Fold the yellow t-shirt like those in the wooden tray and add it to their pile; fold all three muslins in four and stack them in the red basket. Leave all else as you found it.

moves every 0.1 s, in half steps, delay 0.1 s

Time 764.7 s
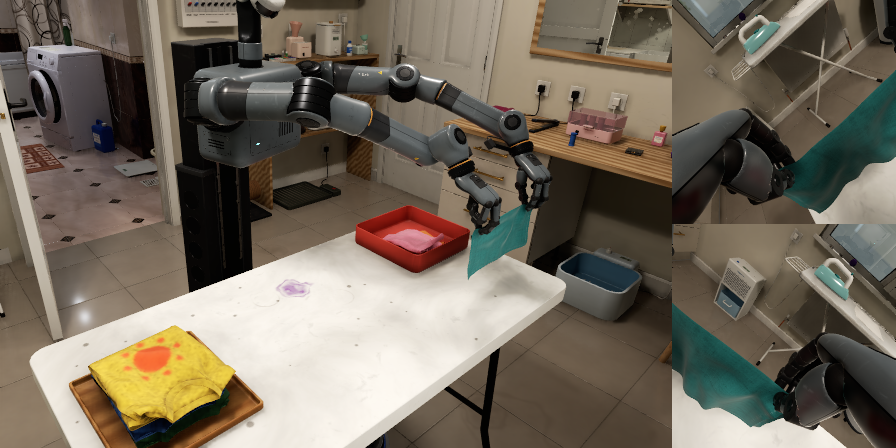C525 R595626529502600500572498431000t518544621i525560624m506558624r486543556e490553522 L636626566500600497444502583000t516457622i524442625m506444624r486457557e555561640

hold
hold
hold
hold
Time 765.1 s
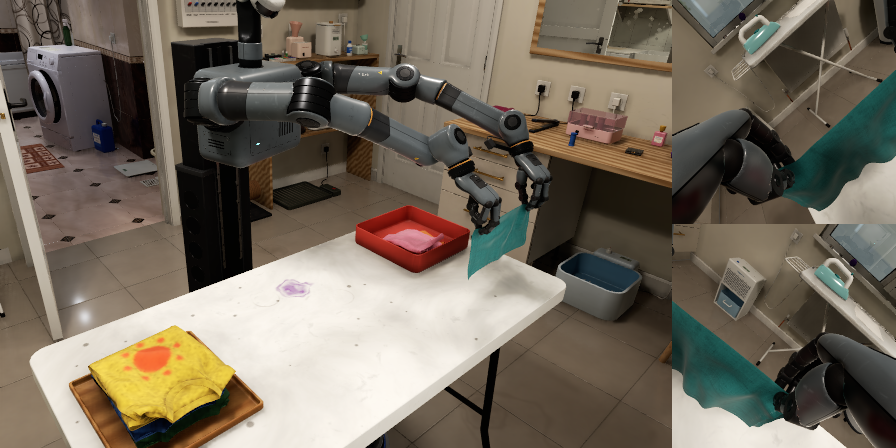C525 R595626529502600500572498431000t518544621i525560624m506558624r486543556e490553522 L636626566500600497444502583000t516457622i524442625m506444623r486457557e555561640

hold
hold
hold
hold
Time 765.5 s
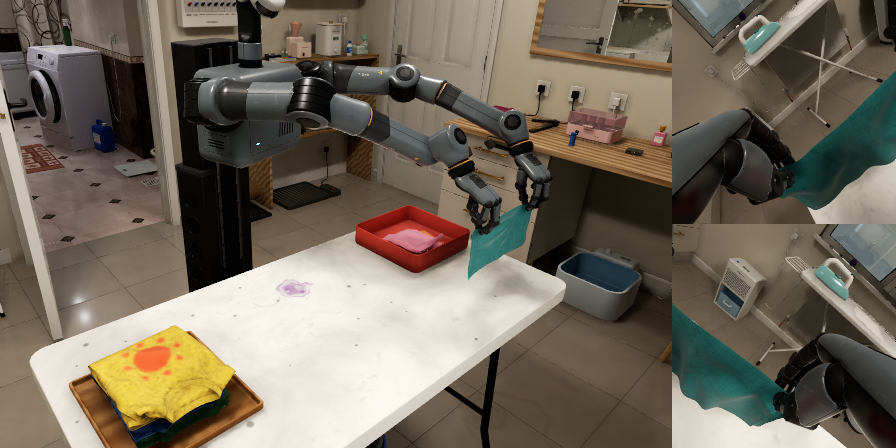C525 R595626529502600500572498431000t518544621i525560624m506558624r486543556e490553522 L636626566500600497444502583000t516457622i524442625m506443624r486457557e555561640

hold
hold
hold
hold
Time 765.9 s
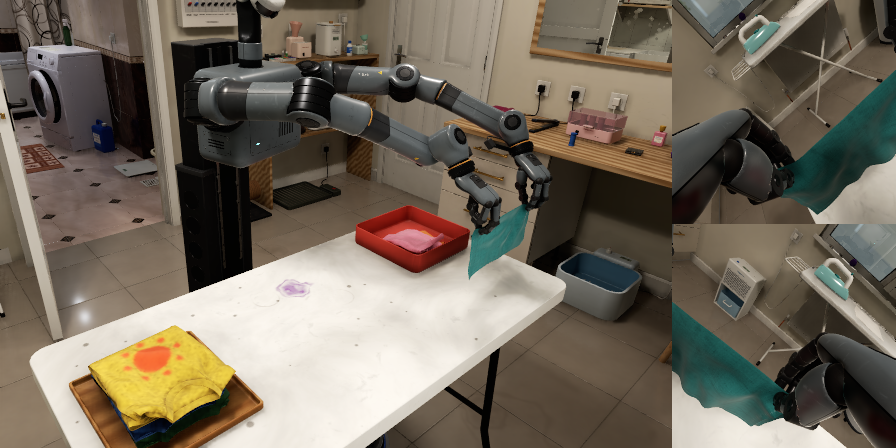C525 R595626529502600500572498431000t518544621i525560624m506558624r486543556e490553522 L636626566500600497444502583000t516457622i524442625m506444624r486457557e555561640

hold
hold
hold
hold
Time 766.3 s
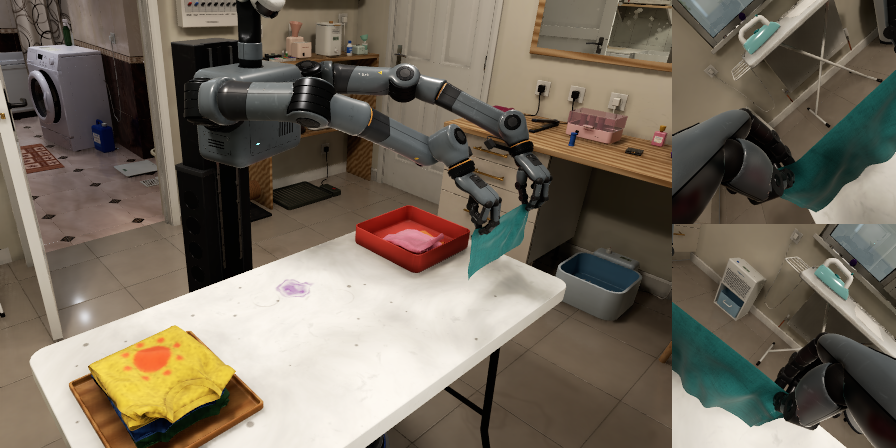C525 R595626529502600500572498431000t518544621i525560624m506558624r486543556e490553522 L636626566500600497444502583000t516457622i524443625m506444624r486457557e555561640

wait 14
B500500495
B500500481
L500500498 B500500462
R496500494 B500500446
